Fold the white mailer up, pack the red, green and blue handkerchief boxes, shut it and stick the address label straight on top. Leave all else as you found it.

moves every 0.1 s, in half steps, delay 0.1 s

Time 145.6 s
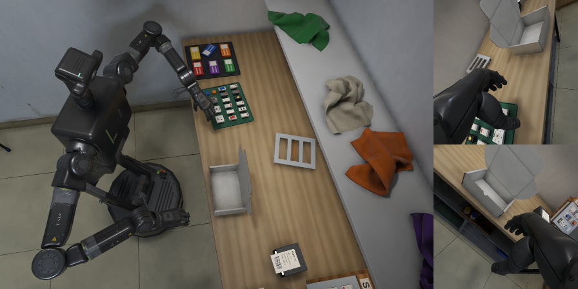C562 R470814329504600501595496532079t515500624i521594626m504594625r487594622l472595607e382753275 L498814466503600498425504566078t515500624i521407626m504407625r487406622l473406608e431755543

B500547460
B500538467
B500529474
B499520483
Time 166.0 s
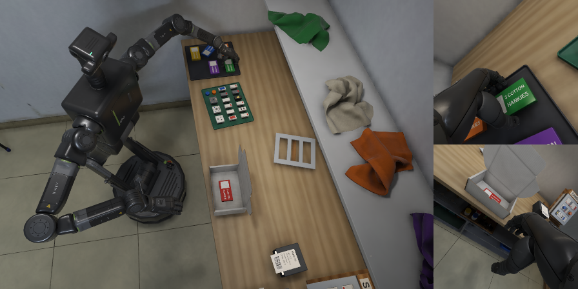C562 R463814341504600501598496519079t515500624i521594626m504594625r487594622l472595607e367753303 L536852589499600500402499482072t515496625i521409626m504410625r487409621l472408608e457755560

Lt500499500i500500499m500501500
Lt500495500i500503500m500502500
Lt500503500i500499500m500499500
Lt500497499i500506500m500505500r500506500l500508501
Lt500497500i500505500
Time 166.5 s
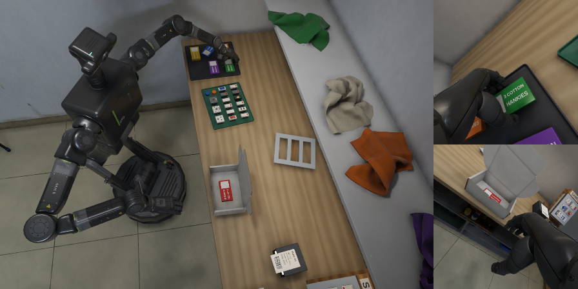C562 R463814341504600501598496519079t515500624i521594626m504594625r487594622l472595607e367753303 L536852589500600500402499482067t515493625i521412625m504412625r487410621l472410609e458756560

Li500505500m500505500r500506500l500507501
L500498498t500495500i500505500m500505500r500505500l500505500
Li500505500m500505500r500505500l500505500
Li500505500m500505500r500505500l500504500
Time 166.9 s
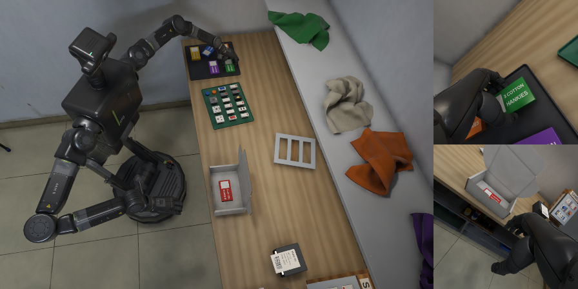C562 R463814341504600501598496519079t515500624i521594626m504594625r487594622l472595607e367753303 L536852589500600500402499482056t515489624i521418625m504418625r487418621l472419609e458756560

Li500501500m499500500r500505500
Lt500492500i500502500m500500499
Lt500486499i500504500m500501500r500501500
Lt500486499i500505500m500503500
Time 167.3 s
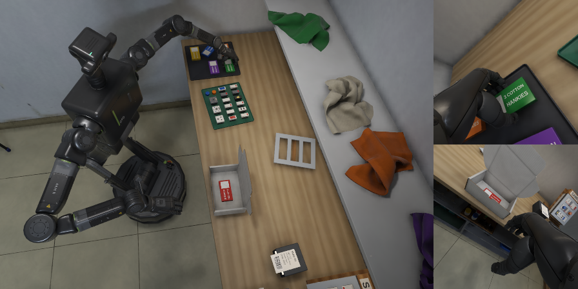C562 R463814341504600501598496519079t515500624i521594626m504594625r487594622l472595607e367753303 L536852589500600500402499482054t516488625i521419626m504419625r487420621l472421609e458756560

Lt500486498i500507499m500504499l500502500
Li500508499m500505499
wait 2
L500466498
L500432498
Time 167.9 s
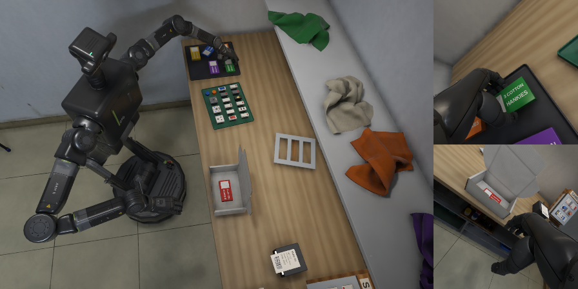C562 R463814341504600501598496519079t515500624i521594626m504594625r487594622l472595607e367753303 L536852588499600500402499482053t516487624i521419625m504419625r487420621l472423609e458756560

L500400496
L497392486
L495398467
L492418443
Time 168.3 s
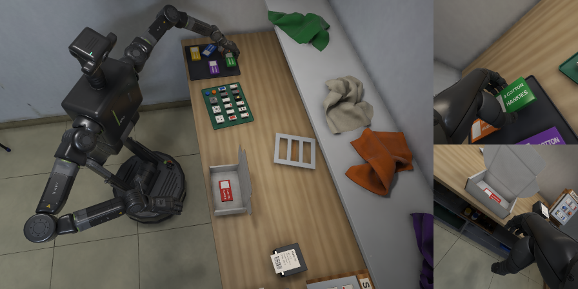C562 R463814341504600501598496519079t515500624i521594626m504594625r487594622l472595607e367753303 L536834587500600500402500482053t516487624i521419625m504419625r487420621l472423609e450747564

Re500502500 L491448411e461466512
L490472386e473474507
L487490370500500500500
L488494360
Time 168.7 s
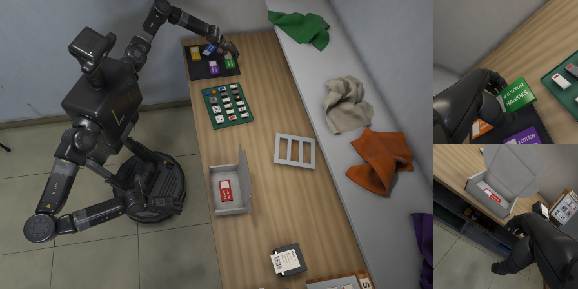C562 R463814341504600501598496519079t515500624i521594626m504594625r487594622l472595607e367754303 L533825570500600500402500482053t516487624i521419625m504419625r487420621l472423609e441740567

L486496360t499487499r501502500
L486498362
L486498360
L486498360
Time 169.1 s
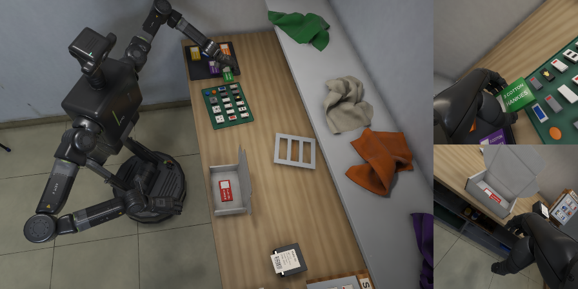C562 R463814341504600501598496519079t515500624i521594626m504594625r487594622l472595607e367754303 L531824543500600500402500482053t515488624i521420625m504419625r488420622l472423609e441740567

L486498360
L486498360
L486498362
L484500364
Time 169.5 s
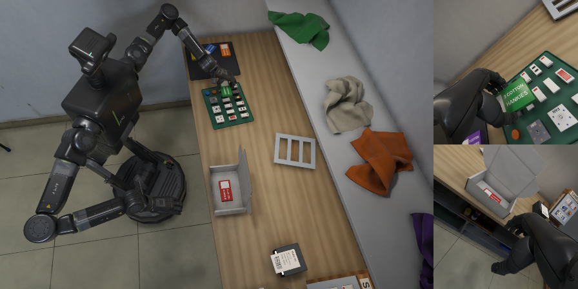C562 R463814341504600501598496519079t515500624i521594626m504594625r487594622l472595607e367754303 L528824515500600500402500482053t515488624i521420625m504419625r488420622l472423609e450745564

L484500362500502500500
L486498362e586542443
L486498364
L486496362
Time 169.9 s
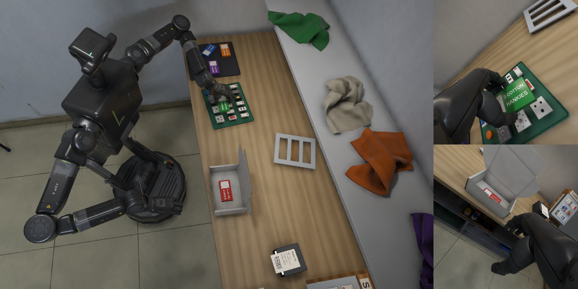C562 R463814341504600501598496519079t515500624i521594626m504594625r487594622l472595607e367754303 L524824489500600500402500482053t515488624i521420625m504419625r488420622l472423609e465754556

L484500362500502502500
L486498364
L488498364e574540387
L490498364e569530378
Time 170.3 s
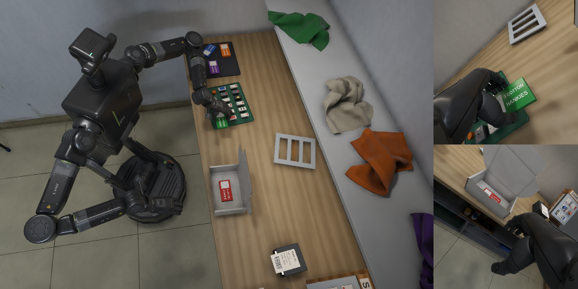C562 R463814340504600501598496519079t515500624i521594626m504594625r487594622l472595607e367754303 L521824458500600500401500483053t515488624i521420625m504419625r488420622l472423609e485765532

L494500365e562518372
L500500365500502500500e550516368
L508500364e536518367
L512500367e524516368
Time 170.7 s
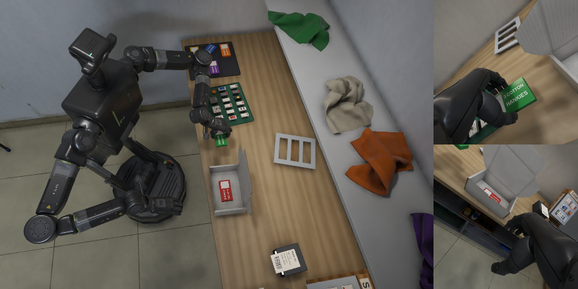C562 R463814340503600501598496519079t515500624i521594626m504594625r487594622l472595607e367754303 L521824431500600501401500484053t515488624i521420625m504419625r488420622l472423609e495769506

L516500365498502500500e514510367
L520502367e506504368
L520502367498504498500e495502369
L522502370e485498368
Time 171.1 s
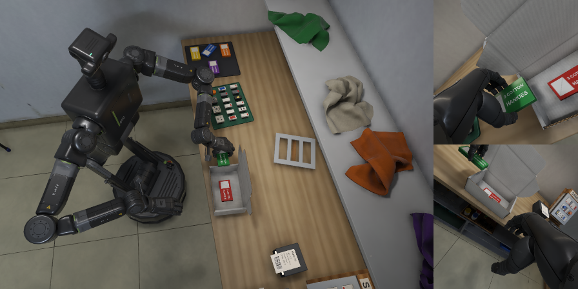C562 R463815340503600501598496519079t515500624i521594626m504594625r487594622l472595607e367754303 L524825408499600500401499484053t515488624i521420625m504419625r488420622l472423609e497770486

L521504373e475494369
L520512381498502500500
L516524403
L514536427
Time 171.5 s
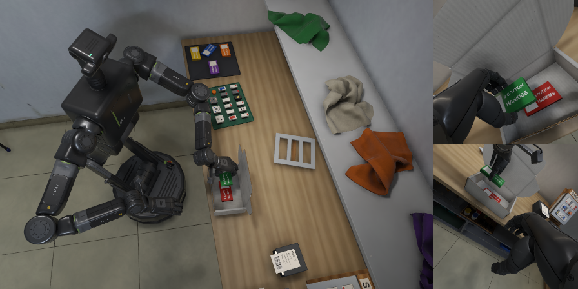C562 R463815340503600501598496519079t515500624i521594626m504594625r487594622l472595607e367754303 L528827383499600500401499486053t515488624i521420625m504419625r488420622l472423609e492770461

L511556455498502498500
L506568477
L505572492
L502566500
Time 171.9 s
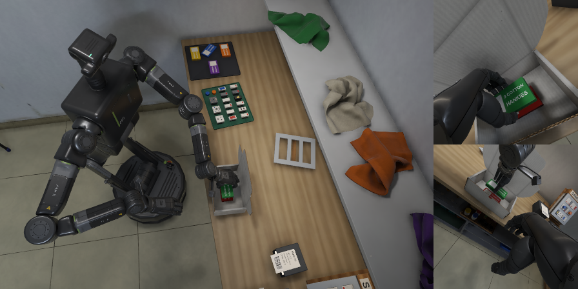C562 R463814340503600501598496519079t515500624i521594626m504594625r487594622l472595607e367754303 L529840373499600500401499487053t515488624i521420625m504419625r488420622l472423609e482774446

L502552504
L500536504t501486499r500502500
L500516504
hold
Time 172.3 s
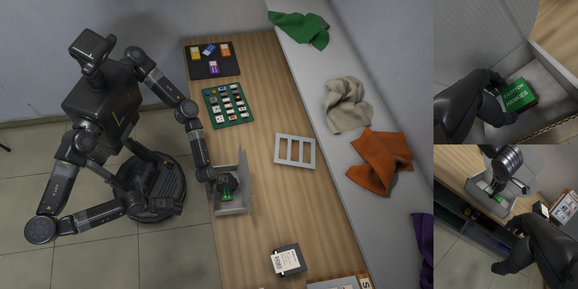C562 R463814340504600501598496519079t515500624i521594626m504594625r487594622l472595607e367754303 L530848374500600500401500487053t515487625i521420625m504419625r488420622l472423609e479777443

hold
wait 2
L498498504
L497498508
hold
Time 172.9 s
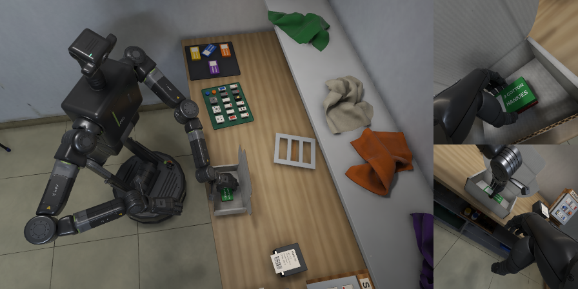C562 R463814340503600501598496519079t515500624i521594626m504594625r487594622l472595607e367754303 L530848374500600500401500487053t516487625i521420625m504419625r488420622l472423609e479778443

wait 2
Lt500491499i500505500m500503500
Lt500497500i500501500m500501500r500501500
Lt500501500i500499500m500499500r500499500l500499500
Lt500501500i500499500m500499500r500498500l500498500
Lt500501500i500498500m500498500r500497500l500497500
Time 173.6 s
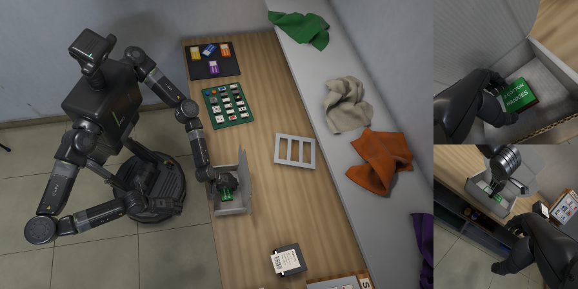C562 R463814340503600501598496519079t515500624i521594626m504594625r487594622l472595607e367754303 L529848374500600500401500487056t516489625i521418625m504418625r488419622l472423609e479778444

Lt500502500i500498500m500497500r500497500l500497500
Lt500506500i500494500m500494500r500494500l500492500
Lr500494500l500490499
Lt499504500l500492499
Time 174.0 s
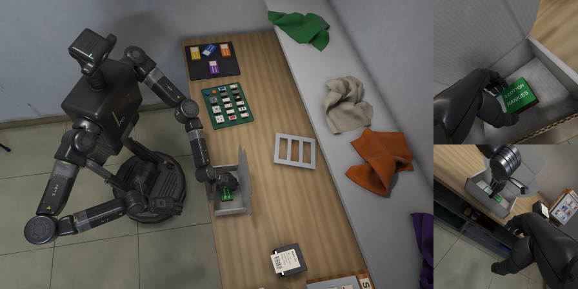C562 R463814340503600501598496519079t515500624i521594626m504594625r487594622l472595607e367754303 L529848374500600500401500487061t516492625i521415625m504415625r487415622l472418610e479778444

hold
hold
Ll500499500
hold
hold
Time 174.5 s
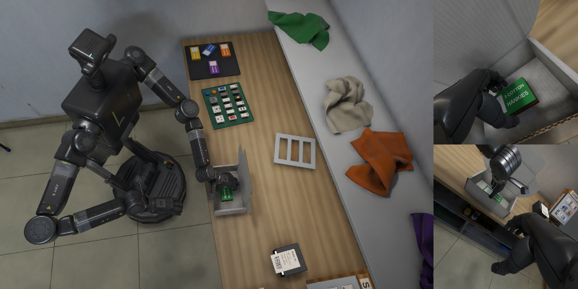C562 R463814340503600501598496519079t515500624i521594626m504594625r487594622l472595607e367754303 L529848374500600500401500487069t515496625i521412625m504412625r487411622l472409608e479778444

L498458502
L496420502
L486398501500500500500
L470410499
